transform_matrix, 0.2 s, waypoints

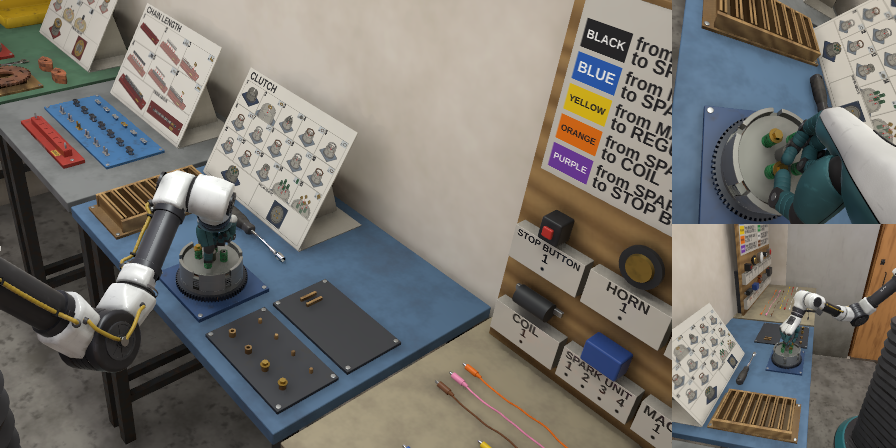R 520 -326 950, -7 -2 -100, 92 39 -7, 0, tips 18 35 106, 19 56 107, 6 44 71, -10 40 63, -21 39 57. Base. Camera -544 -845 1852, 80 20 -57, 28 -96 7
matrix: -0.388 0.919 -0.065 0.520 0.922 0.387 -0.022 -0.326 0.005 -0.069 -0.998 0.950; gripper: 0.000; thumb: 0.018 0.035 0.106; index: 0.019 0.056 0.107; middle: 0.006 0.044 0.071; ring: -0.010 0.040 0.063; little: -0.021 0.039 0.057
base: 0.000 0.000 0.000

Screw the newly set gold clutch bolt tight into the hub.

matrix: 0.021 0.997 -0.069 0.520 1.000 -0.020 0.007 -0.327 0.006 -0.069 -0.998 0.950; thumb: 0.019 0.045 0.101; index: 0.021 0.046 0.102; middle: 0.006 0.043 0.069; ring: -0.010 0.040 0.060; little: -0.020 0.039 0.055
